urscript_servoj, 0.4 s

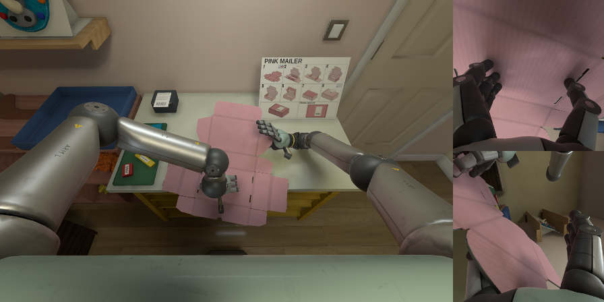R joints 53 26 -86 35 -18 96 38, 573 -116 143, -15 96 22, 3 -22 97, 126, tips 0 -76 145, 23 74 146, 0 74 146, -23 74 146. L joints 76 14 -114 110 -69 -46 99, 434 24 23, 41 -3 -91, -4 100 -5, 112, tips 0 72 142, 23 -65 146, 0 -58 148, -23 -57 147. Torso joints 794. Base. Head 0 55. Camera 122 -3 710, 57 0 -82, 0 -100 0
servoj([0.9242, 0.4613, -1.4983, 0.6105, -0.3225, 1.6782, 0.6558]) # right
rq_move(0) # right
set_thumb([0.000, -0.076, 0.145]) # right
set_index([0.023, 0.074, 0.146]) # right
set_middle([0.000, 0.074, 0.146]) # right
set_ring([-0.023, 0.074, 0.146]) # right
servoj([1.3223, 0.2394, -1.9821, 1.9246, -1.2124, -0.8108, 1.7250]) # left
rq_move(28) # left
set_thumb([0.000, 0.072, 0.142]) # left
set_index([0.023, -0.065, 0.146]) # left
set_middle([0.000, -0.058, 0.148]) # left
set_ring([-0.023, -0.057, 0.147]) # left
set_torso([0.794])
set_base([0.000, 0.000, 0.0000])
set_head([-0.0016, 0.9600])

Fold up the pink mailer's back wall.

servoj([0.9495, 0.3324, -1.5666, 0.2527, -0.1715, 1.7725, 0.7858]) # right
set_thumb([0.000, -0.073, 0.146]) # right
set_index([0.023, 0.073, 0.147]) # right
set_middle([0.000, 0.073, 0.147]) # right
set_ring([-0.023, 0.074, 0.147]) # right
servoj([1.3410, 0.3042, -1.9380, 1.8142, -1.1343, -0.5134, 1.4940]) # left
rq_move(73) # left
set_thumb([0.000, 0.057, 0.146]) # left
set_index([0.023, -0.057, 0.147]) # left
set_middle([0.000, -0.057, 0.148]) # left
set_ring([-0.023, -0.057, 0.148]) # left
set_head([-0.0035, 0.9599])
